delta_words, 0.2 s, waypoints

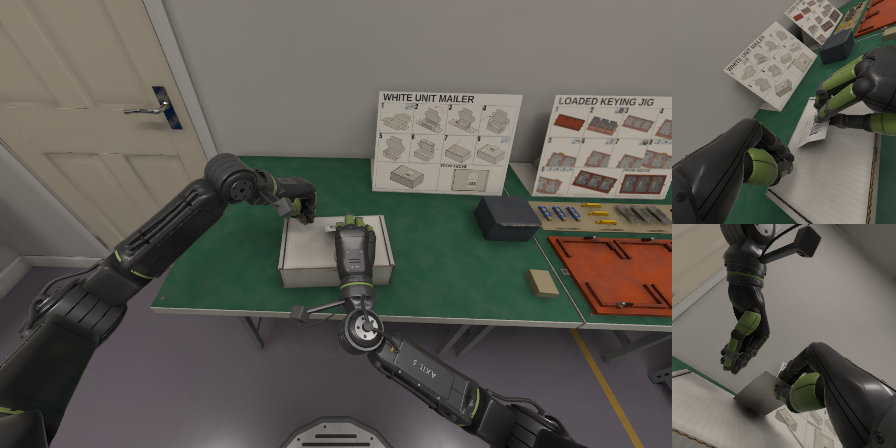R 16 436 393, -4 43 90, -1 -90 43, 0, tips 15 40 124, 21 51 126, 4 52 125, -12 51 121, -27 49 109. L -67 449 435, 13 99 6, -64 13 -75, 0, tips 14 -42 124, 21 -52 126, 4 -51 125, -12 -51 121, -27 -53 109. Base. Head 0 47. Camera 584, 0 73 68, 100 0 0

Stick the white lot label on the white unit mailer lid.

R right 2 down 15 near 9 tipaway 0t502506498i500494497m500498499r499500500l500501500 L right 22 down 1 away 18 tipnear 9 ccw 9 tipleft 5t500496498i500503499m500500500r500500500l500500499 B500500500
